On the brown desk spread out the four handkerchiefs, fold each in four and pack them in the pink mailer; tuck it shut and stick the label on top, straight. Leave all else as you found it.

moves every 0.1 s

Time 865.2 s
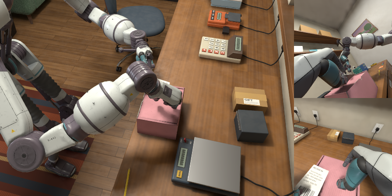C548 R517709430491591541595520475032t521521653i521594654m509554593e400697365 L498709464520551416483586548008t522462653i524422655m509446593e412711607

R500494502 L503499491
R500494502 L504500488
R501495502 L505499486e513500494
R501496502 L505500486
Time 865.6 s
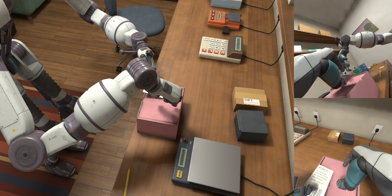C548 R517706431491591541595520475032t521521653i521594654m509554593e401697366 L500708459520550416483586548008t522462653i524422655m509446593e416712604

R501498503 L505500487
R501499503 L504500487
R501499503 L504500488
R500500503 L504501489
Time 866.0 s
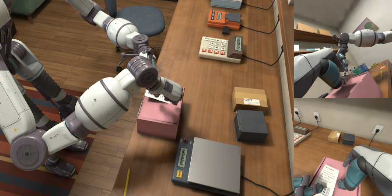C548 R517705432491591541595521475032t521521653i521594654m509554593e403697366 L502708454520550416483586548008t522462653i524422655m509446593e420712601

R500500504 L504502490t500500501
R500500504 L504503489
R501500504 L504503489
R501500504 L503504489
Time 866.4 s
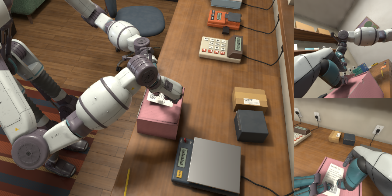C548 R517705434491591541595521475032t521521653i521594654m509554593e403697367 L503710449520551416483586548008t521462654i524422655m509446593e423714597

R500500504 L503504491
R500500504 L503503492t499499500
R500500503 L502502494e505500497
Rt502500500 L501502496
